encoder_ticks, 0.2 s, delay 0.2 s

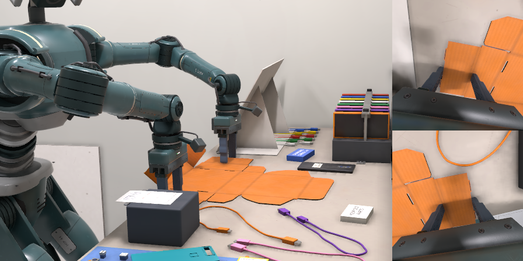R joints 87 44 -105 118 -100 74 -92, 381 -149 16, 1 3 -100, -23 -97 -4, 66. L joints 90 51 -106 97 -90 71 -147, 471 254 17, 0 -6 -100, -22 -97 6, 66. Torso joints 362. Base. Camera 659 -1480 432, -16 97 -19, 99 15 -3
3038,2552,854,3389,907,2890,1006,66,3067,2634,839,3155,1025,2861,370,66,362,0,0,2048

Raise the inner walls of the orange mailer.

3074,2540,874,3396,950,2911,1014,64,3096,2635,858,3179,1049,2894,387,64,363,0,0,2048
